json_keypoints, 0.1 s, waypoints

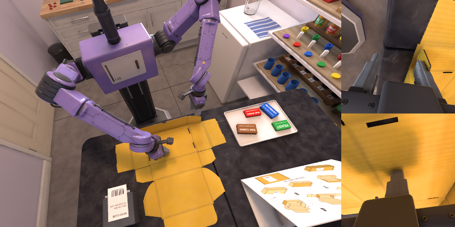R 559 24 19, 7 38 -92, -99 15 -1, 0. L 432 245 42, 19 -17 -97, 97 -15 22, 59. Base. Camera 803 0 760, -50 15 -85, 40 91 -7
{"right": {"points": [550.8, -20.9, 129.9, 568.7, 22.8, 19.2, 548.9, 25.7, 18.9]}, "left": {"points": [409.4, 265.5, 158.4, 470.7, 239.5, 50.9, 394.0, 251.2, 33.8]}, "base": [0.0, 0.0, 0.000]}

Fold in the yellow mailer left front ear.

{"right": {"points": [550.2, -20.2, 118.3, 567.0, 22.7, 7.0, 547.3, 25.8, 7.0]}, "left": {"points": [420.0, 266.0, 158.5, 479.8, 239.5, 50.3, 402.6, 250.9, 34.2]}, "base": [0.3, 0.0, 0.000]}
